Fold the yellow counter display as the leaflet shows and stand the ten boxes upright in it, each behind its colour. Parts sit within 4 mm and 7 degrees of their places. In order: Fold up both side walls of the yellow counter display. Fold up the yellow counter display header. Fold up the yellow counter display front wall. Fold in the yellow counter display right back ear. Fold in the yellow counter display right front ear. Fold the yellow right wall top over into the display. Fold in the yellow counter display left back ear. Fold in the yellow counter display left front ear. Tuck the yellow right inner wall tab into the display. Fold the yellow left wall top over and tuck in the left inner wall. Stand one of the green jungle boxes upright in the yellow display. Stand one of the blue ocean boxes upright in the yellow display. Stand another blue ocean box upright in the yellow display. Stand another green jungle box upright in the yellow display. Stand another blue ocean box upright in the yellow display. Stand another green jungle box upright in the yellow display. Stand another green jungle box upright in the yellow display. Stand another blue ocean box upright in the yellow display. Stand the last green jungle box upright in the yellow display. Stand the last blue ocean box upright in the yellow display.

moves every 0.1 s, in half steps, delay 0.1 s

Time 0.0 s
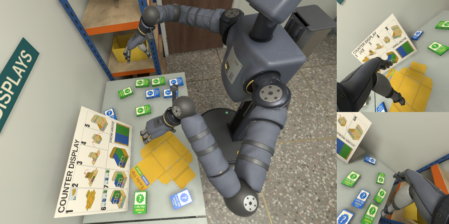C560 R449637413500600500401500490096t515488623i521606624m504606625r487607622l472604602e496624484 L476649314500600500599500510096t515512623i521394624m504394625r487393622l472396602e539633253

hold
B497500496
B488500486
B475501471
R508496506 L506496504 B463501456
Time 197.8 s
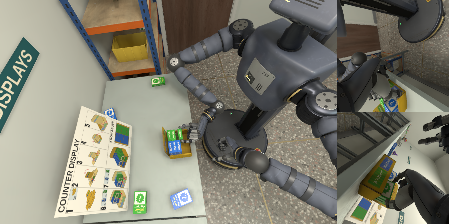C560 R499681323401510491509500400035t514513624i515581625m506545563r490543556l478542551e495647408 L538685301430571503460464416043t515493624i515414626m506457574r490460566l478461559e624629237

Rt500496500i500504500
Rt500496500i500504500m500499505r500498504l500498504
Rt501497500m500500506r500499504l500499503
Rm500500506r500498507l501498506
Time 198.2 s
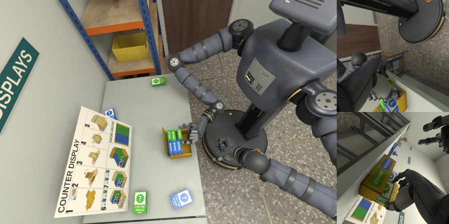C560 R499681323401510491509500400041t514509624i515585625m506544564r490543556l478541551e495647408 L538685301430571503460464416043t515493624i515414626m506457574r490460566l478461559e624629237

Rm500500506r500500504
Rm500499505r500500504l500500503
Rr500500502l500500502
Rm500500502r500500502
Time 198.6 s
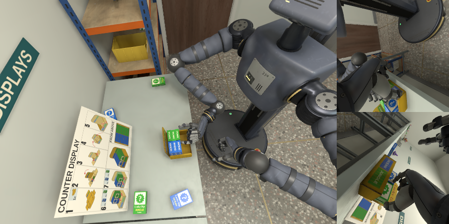C560 R499681323401510491509500400043t515507624i515587625m506543573r490541563l478540557e495647408 L538685301430571503460464416043t515493624i515414626m506457574r490460566l478461559e624629237

hold
Rr500500501l501500501
R501498502t500497500i500504500r500499501
R506480511501500496500
R504464524501500491500t500497500i500503500r500499501l500499501
R482460551501500480500e481458566
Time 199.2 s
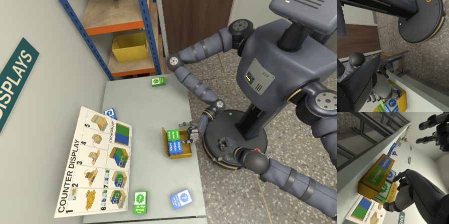C560 R499678325401512491509500400047t515505624i515590625m506544574r490540565l479540559e495646409 L538685301430571503460464416043t515493624i515414626m506457574r490460566l478461559e624629237

R455468576503500471500e480444611
R437482586503500467500e490440637
R432494588504500464500
R434500589504500464500
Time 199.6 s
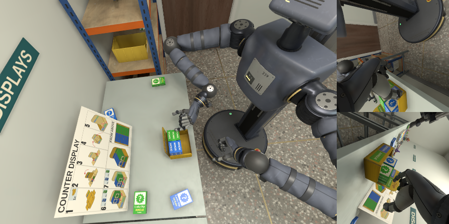C560 R490674340406532491509501400048t515504624i515590625m506544574r490540566l478539560e492636430 L538685301430571503460464416043t515493624i515414626m506457574r490460566l478461559e624629237

R441502591502500465500
R449506595503500467500e550454633
R453506600503500467500e561454623 Le500502500
R460508603503500467500e570460613 Le500504500
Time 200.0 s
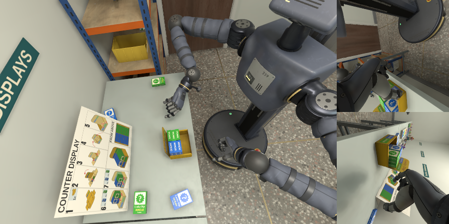C560 R479675357415552492510501400048t515504624i515590625m506544574r490540566l478539560e499626460 L538685301430571503460464416043t515493624i515414626m506457574r490460566l478461559e624628237

R469510602504498469500
R475512602504498469500
R479512601502500470500
R484510597503500471500
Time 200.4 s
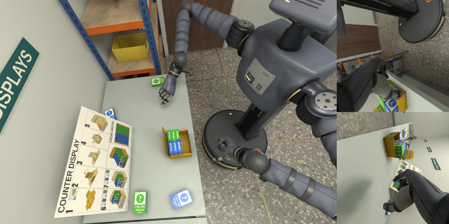C560 R472679382431572493511501401048t515504624i515590625m506544574r490540566l478539560e515619482 L538685301430571503460464416043t515493624i515414626m506457574r490460566l478461559e624629237

R488512591503500473500
R490514591503500473500
R491518599505500473500
R490520603505498473500
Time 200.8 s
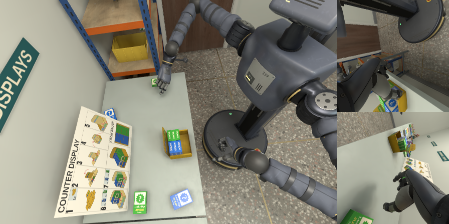C560 R470681400445583494510500401048t515504624i515590625m506544574r490540566l478539560e529620493 L538685301430571503460464416043t515493624i515414626m506457574r490460566l478461559e624629237

R490522603503498471500
R491524588502498476500
R493526564502500482500
R496522537
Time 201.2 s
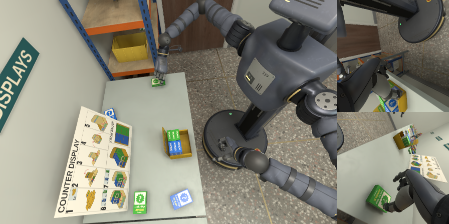C560 R468686421461592495511500401048t515504624i515590625m506544574r490540566l478539560e539625498 L538685301430571503460464416043t515493624i515414626m506457574r490460566l478461559e624629237

R497512516501500496500
R499504504
R500500500502500499500
hold
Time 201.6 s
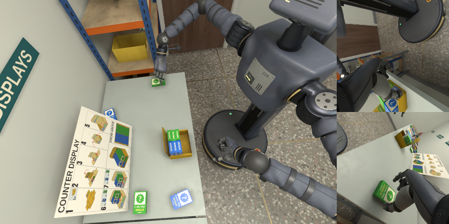C560 R468689426466594496511500401048t515504624i515590625m506544574r490540566l478539560e539625499 L538685301430571503460464416043t515493624i515414626m506457574r490460566l478461559e624629237

hold
R500500500
R500510500t500502500i500498500
R502528499t500507500i500493500m500500498r500500498l501501498
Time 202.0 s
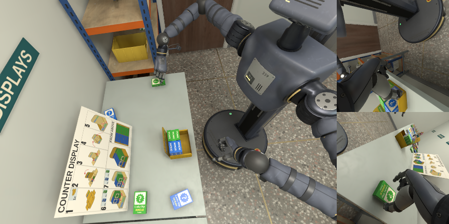C560 R468689426466594496511500401048t515504624i515590625m506544574r490540566l478539560e539625499 L538685301430571503460464416043t515493624i515414626m506457574r490460566l478461559e624629237

R503540501t500502500i500498500m500500501r501500500l501500500
R502540499t500506500i500494500m500500499r500500499l501500499
R502530499t500499500i500501500m500500501r500500501l500500501
R500514500i500501500
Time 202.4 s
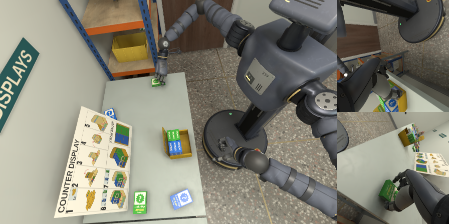C560 R468697426466594496511500401040t515509624i515585625m506544574r490540565l479539559e538625498 L538685301430571503460464416043t515493624i515414626m506457574r490460566l478461559e624629237

Rt500497500
hold
Rt500508500i500491500
Rt500512500i500488500
Ri500489500
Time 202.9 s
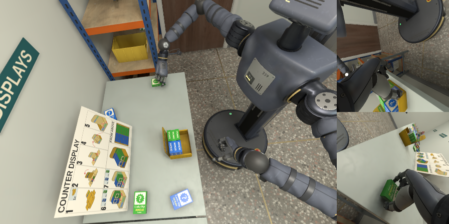C560 R468698426466594496511500401042t515508624i515585626m506544574r490540566l479539560e537625498 L538685301430571503460464416043t515493624i515414626m506457574r490460566l478461559e624629237

Rt500499500i500499500
Rt501503500i501495500m500500499r500500499l500500499
Rt501507499i501491499m500500497r500500497l501500497
R500490494500504500500
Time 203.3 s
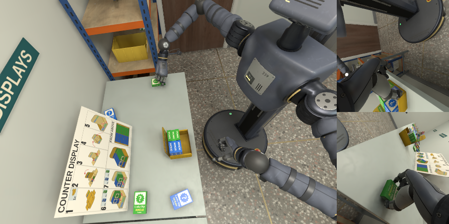C560 R468698426466594496511500401035t515511625i515580626m506544574r490540565l478539559e537625498 L538685301430571503460464416043t515493624i515414626m506457574r490460566l478461559e624629237

R500470483500508500500t500510499i501491499m500500497r500500497
R499466460500516500500i501491499m500500497r500500497l501501497
R500482428500526500500m500500497
R501496408500532500500m500500497r500500497e445486471
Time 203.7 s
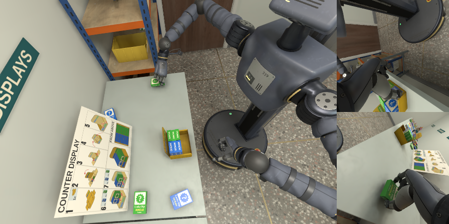C560 R468693421466594500502500400034t515512624i515579626m506544570r490540562l479540555e537624497 L538685301430571503460464416043t515493624i515414626m506457574r490460566l478461559e624629237

R506494404500532500500m500500497r500500497l500500498e443492465 Le501504502
R510488407500532500500e442502461 Le501502502
R515494405500534500500m500500497r500501497l500500498e434512451 Le500498500
R516504401498536501500e424518436 Le500496500
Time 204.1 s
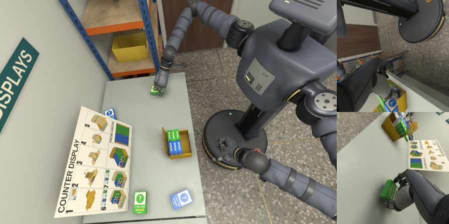C560 R470692401467594508479501402034t515512624i515579625m506544566r490540559l479540553e525623490 L538685301430571503460464416043t515493624i515414626m506457574r490460566l478461559e624629237

R509518418496532501500
R505534449498522501500m500501498r499501499l500501499
R501534480498512501500
R501516496t501509499i501492499
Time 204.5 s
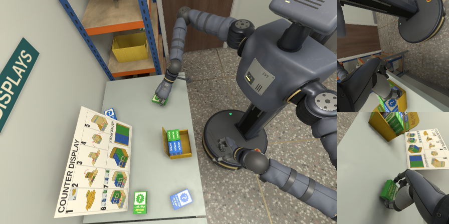C560 R472697386469594514461501408035t515512624i515579625m506544564r490541557l479541552e511627478 L538685300430571503460464416043t515493624i515414626m506457574r490460566l478461559e624629237

R501504502t500504500i500497500
Rt500499500i500501500m500499501r501500500l500499501
R500500500t500498500i500502500
Rt500497500i500503500
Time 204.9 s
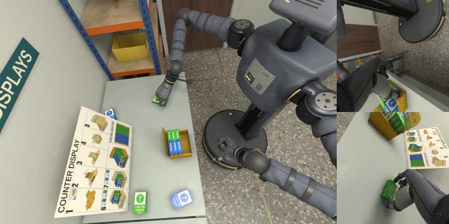C560 R472698386469594513460500408036t515511624i515580626m506544563r490541557l478540552e511628477 L538685301430571503460464416043t515493624i515414626m506457574r490460566l478461559e624629237

Rt500496500i500503500
Rt500492500i500509500m500500504r500499502l501500502
Rt500494500m500500506r499499506l501498503
Rm500499507l501499505
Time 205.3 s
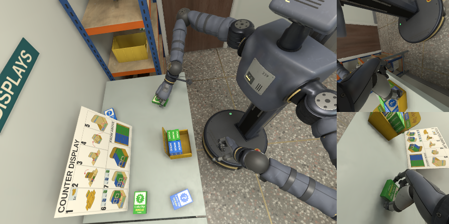C560 R472698386469594513460500408042t515507624i515585626m506544565r491541557l478540553e511628477 L538685301430571503460464416043t515493624i515414626m506457574r490460566l478461559e624629237

Rm500500506
Rm500500504r500500502l500500502
Rr500500502l500500502
Rm500500502r500500502
Rm500500501r500500502
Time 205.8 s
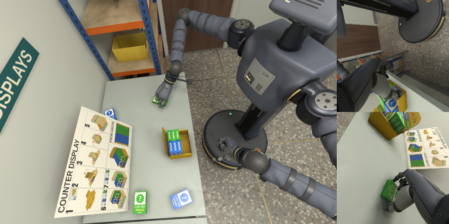C560 R472698386469594513460500408049t515503624i515590626m506543573r490540564l479539558e511628477 L538685301430571503460464416043t515493624i515414626m506457574r490460566l478461559e624629237

Rr500500502l500500501
hold
R496500501498500494500
R493500505495500487500
R486500507492500477500
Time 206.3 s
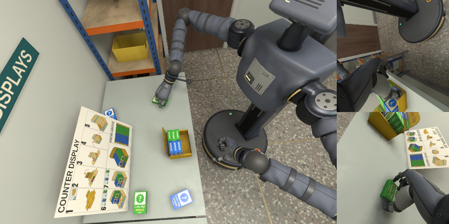C560 R471698386471595512460500408049t515503624i515590626m506543574r490540566l478539559e511628477 L538685301430571503460464416043t515493624i515414626m506457574r490460566l478461559e624629237

R482498509487500471500
R478498510486500467500
R476498511485500465500
R477498508483500464500
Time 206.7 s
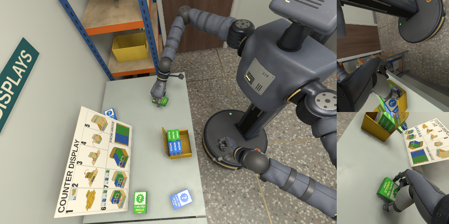C560 R468698388492600504460501408049t515503624i515590626m506543574r490540566l478539559e511626478 L538685301430571503460464416043t515493624i515414626m506457574r490460566l478461559e624629237

R477498508483500464500
R478502510485500465500
R478500510485500465500
R480500509483500466500
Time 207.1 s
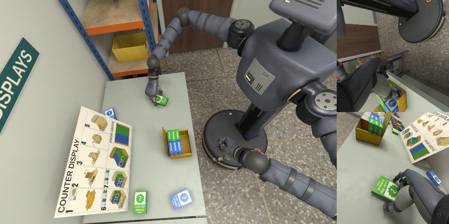C560 R464698390518598493460501408049t515503624i515590626m506543574r490540566l478539559e510627476 L538685301430571503460464416043t515493624i515414626m506457574r490460566l478461559e624629237

R479500507483500466500
R480502509483500464500
R479502507485500463500
R480504509485500465500
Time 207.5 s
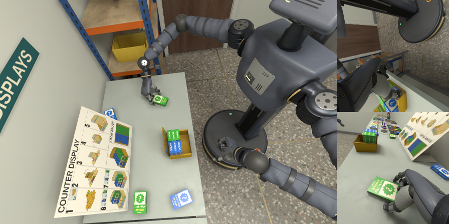C560 R461698391543588481460500408049t515503624i515590626m506543574r490540566l478539559e506633471 L538685301430571503460464416043t515493624i515414626m506457574r490460566l478461559e624629237

R477502508486500467500
R482502509487500471500
R487502505490500478500
R492502503495500487500e495522479
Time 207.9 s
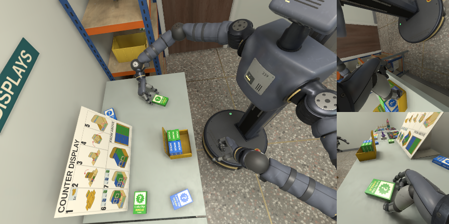C560 R457698392562574473460500408049t515503624i515590626m506543574r490540566l478539559e502639462 L538685301430571503460464416043t515493624i515414626m506457574r490460566l478461559e624629237

R498500501498500494500e502516493
R501502502
hold
hold
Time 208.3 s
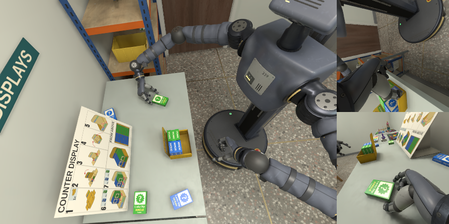C560 R457698393565571472460500408049t515503624i515590626m506543574r490540566l478539559e501642460 L538685301430571503460464416043t515493624i515414626m506457574r490460566l478461559e624629237

Rt500502500i500499500
R501500502502500499500t500503500i500498500
Rt500508500i500493500m500500498r500500498l501501499
Rm500501500r500500501l501500500
Rt500512500i500489500r500500501
Rt500511500i500489500m500500501r500500501l500500501
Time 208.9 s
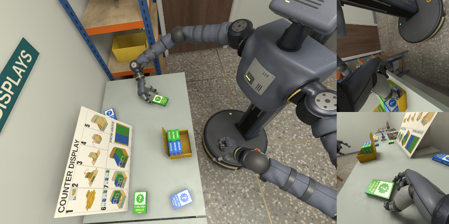C560 R457698393565571472460500408040t515509624i515585626m506544573r490540565l479539559e501642460 L538685301430571503460464416043t515493624i515414626m506457574r490460566l478461559e624629237

Rt500510500i500488500
Rt500501500i500497500
Rt501505499i501494499m500500497r500500497l500500498
R501496497t501507499i501493499l501500497
R506478492501498504500t501510499i501491499m500500497r500500497
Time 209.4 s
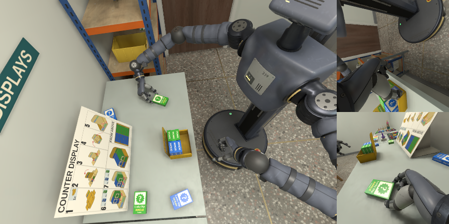C560 R457698393565571472460500408035t515512625i515580626m506544574r490540566l479539559e501642460 L538685301430571503460464416043t515493624i515414626m506457574r490460566l478461559e624629237

R513456483503496509500m500500497r500500497l501501497
R528440465507494519500m500500497r500500497
R540436445510492528500t500510499m500500497r500500497l500500498
R547440435512490534500m500500497r500500497l500500498
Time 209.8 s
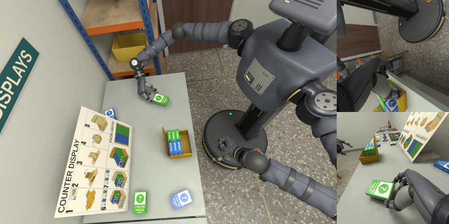C560 R459691389561576476463500407034t515513624i515580625m506544569r490540562l479540555e502637464 L538685301430571503460464416043t515493624i515414626m506457574r490460566l478461559e624629237

R548448432512488534500
R551454433510488535500i501491499m500500497r500501497l500501498
R549458434510488535500
R549462434510488535500m500500497l500501498
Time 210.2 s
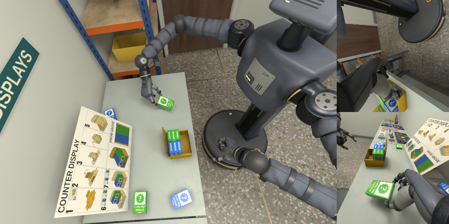C560 R469680375541590488471500404034t515513624i515580625m506544566r490540559l479540553e503629467 L538685301430571503460464416043t515493624i515414626m506457574r490460566l478461559e624629237

R549466434508488533500
R549468436506488534500m500501498r500501499l500501499e484464474
R548470438506488536500e483460466 Le500498500
R547472441506488536500e482462462
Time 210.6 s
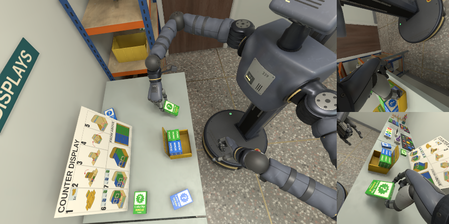C560 R477674363520598495478500402034t515513624i515580625m506544563r490541557l478541552e500623462 L538685301430571503460464416043t515493624i515414626m506457574r490460566l478461559e624628237

R547476441506490536500r499501499e482468455
R545472442505490537500e482466449
R546478443504488535500e484466442
R544476444502488535500
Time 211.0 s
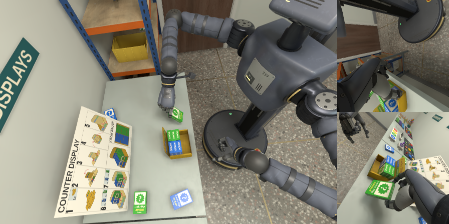C560 R487667349490600501487500401034t515513624i515580625m506545563r490542556l478542551e496615453 L538685301430571503460464416043t515493624i515414626m506457574r490460566l478461559e624629237

R543480447503488537500
R543480447503488537500
R543482449502488535500
R543484449500488536500
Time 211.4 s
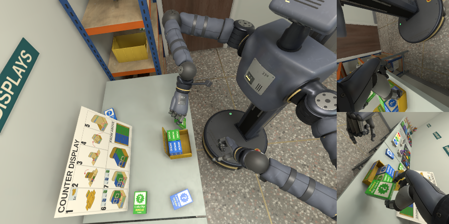C560 R494663339467594501495500400034t515513624i515580625m506545563r490542556l478542551e493608439 L538685301430571503460464416043t515493624i515414626m506457574r490460566l478461559e624629237

R541486449498488537500
R538498452498488537500
R531510457498490535500e503492425
R513520470499492526500e502506446
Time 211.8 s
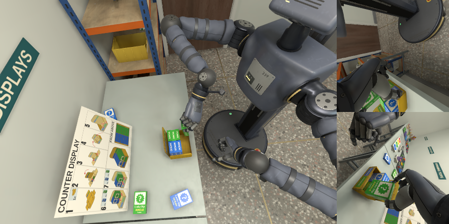C560 R503659327441580497505500400034t515513624i515580625m506545563r490542556l478542551e492605422 L538685301430571503460464416043t515493624i515414626m506457574r490460566l478461559e624629237

R491522482498494518500e498514477
R485518495499496509500
hold
Rt502509499i500491499
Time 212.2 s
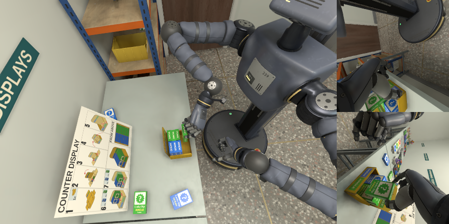C560 R503663322430571493510500400034t515513624i515580625m506545563r490542556l478542551e492607415 L538685301430571503460464416043t515493624i515414626m506457574r490460566l478461559e624629237

R502500499
hold
hold
R495518504
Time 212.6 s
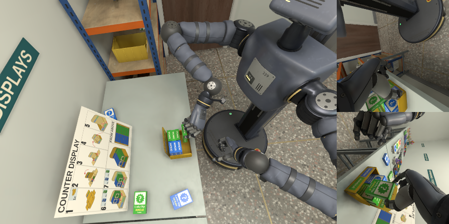C560 R503663322430571493510500400034t516513624i515580625m506545563r490542556l478542551e492607415 L538685301430571503460464416043t515493624i515414626m506457574r490460566l478461559e624629237

R491538505499500498500
R491556505t499509499
R496566506
R498556507
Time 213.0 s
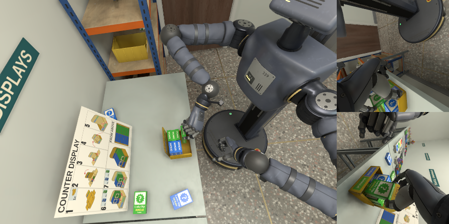C560 R501670322430571493510499400034t516513624i515580625m506545563r490542556l478542551e491612416 L538685301430571503460464416043t515493624i515414626m506457574r490460566l478461559e624629237

R498538507e498520501
R493518505e499508504
R492508501e499504504
R494504500
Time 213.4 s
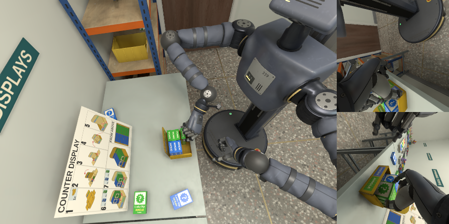C560 R501679324430571493510499400034t515513624i515580625m506545563r490542556l478542551e491618416 L538685301430571503460464416043t515493624i515414626m506457574r490460566l478461559e624629237

R496502501t500507500i501493500
Rt500502500i500498500
Rt500499500i500501500
Rt500498500i500502500
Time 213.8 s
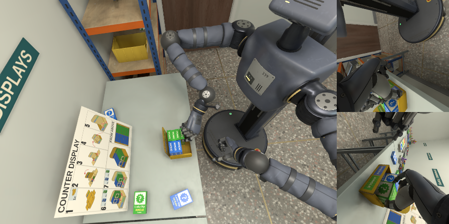C560 R500680324430571493510499400035t514513624i515581625m506545563r490542556l478542551e491619417 L538685301430571503460464416043t515493624i515414626m506457574r490460566l478461559e624629237

Rt500497500i500503500
Rt500496500i500504500
R500500500t500496500i500504500m500499505r500500503l500499501
Rm500499506r500499504l501498505
Rm500500506r500498507l500499504
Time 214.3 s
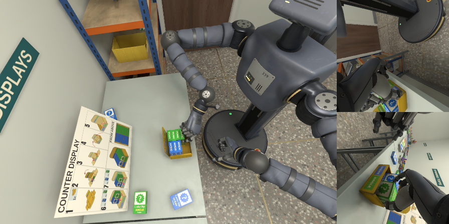C560 R500680324430571493510499400041t514508624i515585625m506545563r490542557l478541551e491619417 L538685301430571503460464416043t515493624i515414626m506457574r490460566l478461559e624629237

Rt501499500m500500506r500500504l500499503
Rm500500506r500500503l500500502
Rr500500502
Rr500500502l501500502
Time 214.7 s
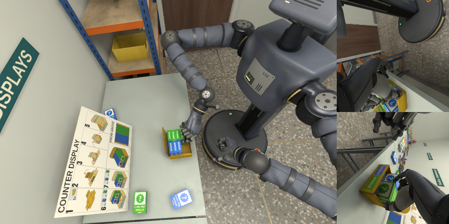C560 R500680324430571493510499400043t515507624i515587625m506544572r490541562l478540556e491619417 L538685301430571503460464416043t515493624i515414626m506457574r490460566l478461559e624629237

Rr500500502
Rr500500502l500500502
R501496502l500500502 L497502499t500504500i500496500
R506480506499502498500r500499501 L488510491499506496500
R510462517498504494500 L478520480497514491500
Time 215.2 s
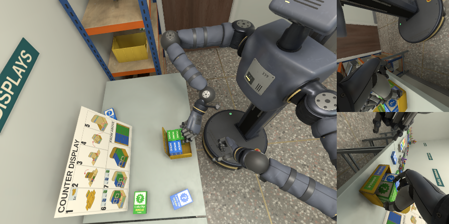C560 R500680324430571493510499400044t515507624i515587625m506544574r490541565l478540558e491619417 L538685301430571503460464416043t515493624i515414626m506457574r490460566l478461559e624629237

R500448540498508488500l501499500 L470526468495522485500
R483442566497512484500e504460583 L464526464493528481500
R469442581493514481500e512462610 L464516464491530480500
R468450584491514480500e521470618 L466504465488530479500
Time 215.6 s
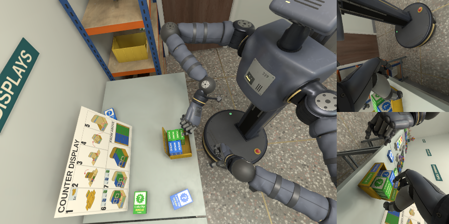C560 R500670332435576495504497400044t515507624i515587625m506544574r490540566l479539559e491612427 L532690295438578511444466424048t515497624i515410626m506457574r490460566l478461559e614631237

R481462571492512484500e523484596 L471498466486530479500
R495470551496510489500 L472496468485530482500
R501484525498506494500 L474496469486530484500
L477496470484530485500
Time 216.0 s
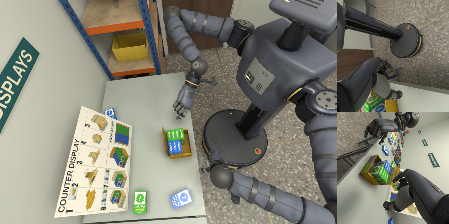C560 R496661347444583496495491401044t515507624i515587625m506544574r490540566l479539559e496608447 L526691288453587516424470442048t515497624i515410626m506457574r490460566l478461559e599631238

R500500500 L478496474482530485500
L479496476482530485500
L479494478480530486500
L482494479479530488500e448482521
